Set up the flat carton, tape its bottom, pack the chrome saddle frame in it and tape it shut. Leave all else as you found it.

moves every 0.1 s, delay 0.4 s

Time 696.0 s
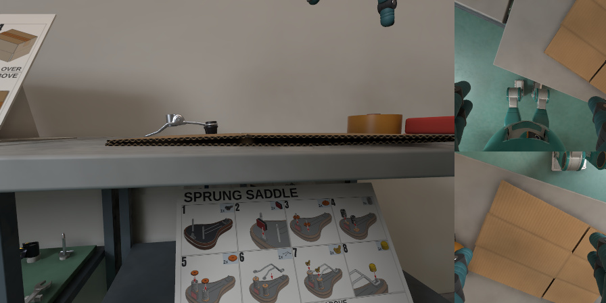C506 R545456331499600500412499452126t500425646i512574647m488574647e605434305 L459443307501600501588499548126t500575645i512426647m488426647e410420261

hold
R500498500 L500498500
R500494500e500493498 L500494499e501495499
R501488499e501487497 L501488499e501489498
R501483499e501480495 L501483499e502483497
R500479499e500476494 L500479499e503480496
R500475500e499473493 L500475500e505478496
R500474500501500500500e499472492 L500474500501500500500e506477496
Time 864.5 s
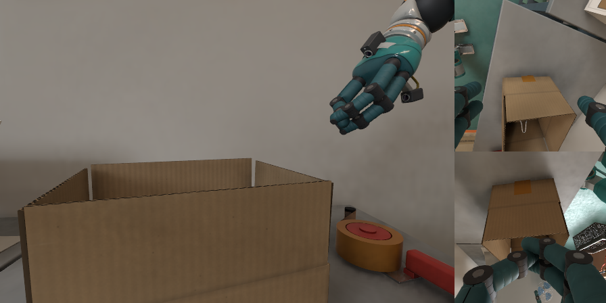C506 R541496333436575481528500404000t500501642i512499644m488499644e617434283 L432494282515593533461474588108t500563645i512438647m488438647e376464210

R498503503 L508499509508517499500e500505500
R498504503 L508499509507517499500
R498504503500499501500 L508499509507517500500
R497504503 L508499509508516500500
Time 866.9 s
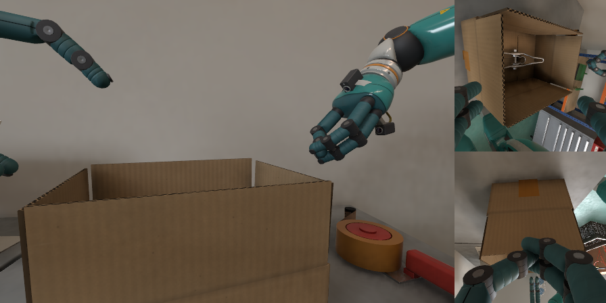C506 R535507336434571477533500406000t500501642i512499644m488499644e621454293 L456497307567571524566429524108t500563645i512438647m488438647e385488232

hold
hold
hold
R501500500
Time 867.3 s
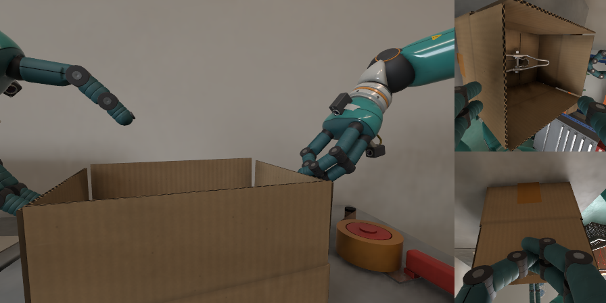C506 R530516335434571476533500406000t500501642i512499644m488499644e621463296 L461507308567571524567429524108t500563645i512438647m488438647e387493234

R502500500
hold
hold
hold
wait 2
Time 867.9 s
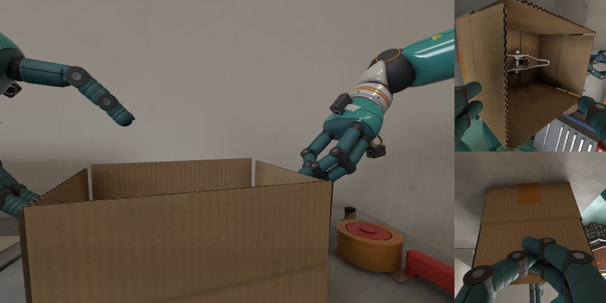C506 R531516335434571476533500406000t500501642i512499644m488499644e621462296 L461507308567571524567429524108t500563645i512438647m488438647e387493234

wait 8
R490502500 L505502506500501500500
R480503500500501500500 L509503513
R476503499501501499500 L513504514499501503500
R477501497502501496500 L516504512498500506500
R478500495502501494500 L520504509497500508500
R479500494502500494500 L522506508497500510500
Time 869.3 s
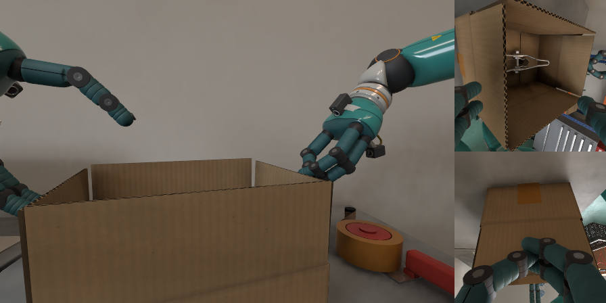C506 R529517335434571477533500406000t500501642i512499644m488499644e621464297 L461507309567571524567429523108t500563645i512438647m488438647e388493235

R479503493503500494500 L523509508497500511500i500502500
R479506493503500493500 L523511507497500510500m500502501
R480509493502500493500 L521514506497500509500i500504501m500503501
R482511494502500493500 L520516506497500509500i500505501m500504501
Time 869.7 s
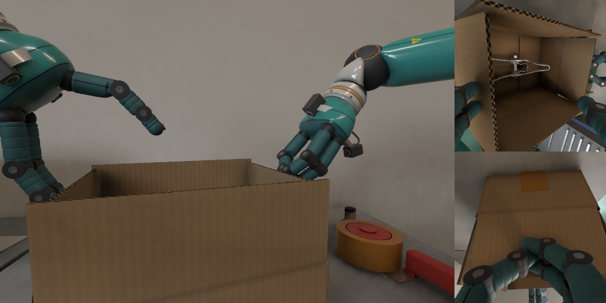C506 R520517334437575479532500405000t500501642i512499644m488498644e617472302 L468509314561576521572435525109t500563645i512436646m488437646e394490243

R484512494503500493500 L518518506497500510500
R486513495503500494500 L517520505497500510500i500505502m500504501
R489514496502500494500 L515521505497500509500i500505502m500504501
R492514497502500493500 L513522504497500509500i500505502
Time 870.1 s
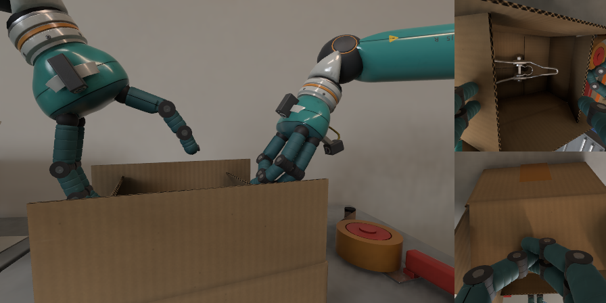C506 R511520331445581482532500405000t500501642i512499644m488498644e610476309 L476513317548586516582449528110t500563645i512435646m488436646e402485253

R496514498502500494500t500521485m500483490 L510521503497500510500i500506501m500504501
R501512500501500495500i500483490 L508519503497500510500m500504501
R509508503 L507515503496499511500i500506501m500504501
R515505505 L506513502495499513500
